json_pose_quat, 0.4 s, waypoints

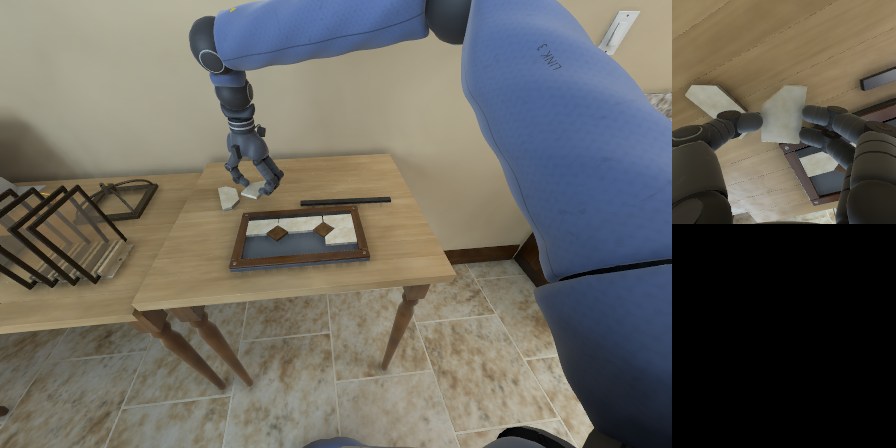R 774 154 60, 3 3 -100, -48 -88 -4, 45, tips 0 -37 161, 15 30 160, -15 30 160. Base. Head -6 43. Camera 139 -11 484, 73 -8 -68, -11 -99 0
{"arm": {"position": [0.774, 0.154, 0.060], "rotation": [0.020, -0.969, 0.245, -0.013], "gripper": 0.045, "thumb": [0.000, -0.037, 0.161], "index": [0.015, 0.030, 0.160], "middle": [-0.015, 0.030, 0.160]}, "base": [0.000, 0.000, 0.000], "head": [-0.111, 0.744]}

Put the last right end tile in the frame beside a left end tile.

{"arm": {"position": [0.677, 0.143, 0.059], "rotation": [0.022, -0.867, 0.497, -0.015], "gripper": 0.030, "thumb": [0.000, -0.032, 0.158], "index": [0.015, 0.024, 0.157], "middle": [-0.015, 0.024, 0.157]}}
